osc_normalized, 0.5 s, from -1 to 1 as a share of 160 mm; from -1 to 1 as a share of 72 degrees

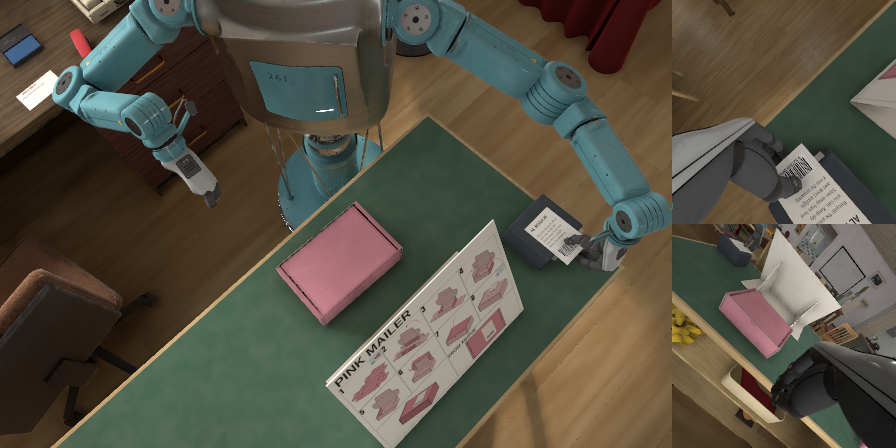R 399 -158 975, 4 -6 -100, 65 76 -2, 0, tips 14 41 123, 21 51 125, 4 49 124. L 390 622 878, -38 -48 -79, -48 -62 62, 21, tips 15 -29 125, 21 -65 125, 4 -65 125. Base. Camera 810 263 1949, -36 -14 -92, -15 98 -9

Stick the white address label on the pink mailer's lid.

[0.000, 0.000, 0.000, 0.000, 0.000, 0.000, 1.00, 0.000, 0.000, 0.000, 0.000, 0.000, 0.000, 0.000, 0.000, 0.000, 0.000, 0.000, 0.000, 0.000, 0.000, 0.000, 0.84, 0.001, -0.011, -0.005, 0.000, 0.049, 0.001, 0.000, 0.050, 0.001, 0.000, 0.000, 0.000]
